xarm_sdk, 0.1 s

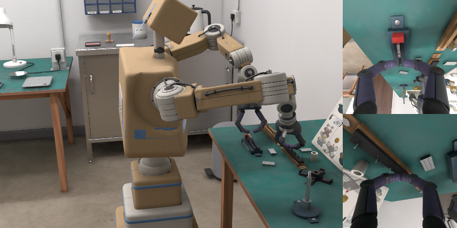R 503 -114 28, 27 32 -91, -76 65 0, 0, tips 0 -7 130, 0 6 131. L 386 -12 54, -3 -42 -91, 100 -2 -3, 13, tips 0 15 130, 0 -14 130. Base. Camera -156 -1520 729, 14 93 -35, 99 -16 -2
right.set_servo_cartesian([503.2, -113.6, 28.0, 179.9, 24.9, -130.4])
right.set_gripper_position(0)
right.move_thumb(0.0, -6.8, 130.1)
right.move_index(0.0, 5.8, 130.7)
left.set_servo_cartesian([386.2, -11.6, 53.7, -178.4, 24.6, 89.6])
left.set_gripper_position(85)
left.move_thumb(0.0, 15.0, 129.8)
left.move_index(0.0, -14.2, 130.3)
base.move(0.0, 0.0, 0.0)

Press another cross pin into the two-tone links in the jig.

right.set_servo_cartesian([501.9, -112.8, 46.8, 179.9, 24.9, -130.4])
right.move_thumb(0.0, 1.0, 124.9)
right.move_index(0.0, -7.0, 122.4)
left.set_servo_cartesian([415.2, -1.0, 69.4, -178.6, 24.9, 89.5])
left.set_gripper_position(87)
left.move_thumb(0.0, 14.4, 130.0)
left.move_index(0.0, -13.7, 130.3)
base.move(0.1, -0.1, 0.0)
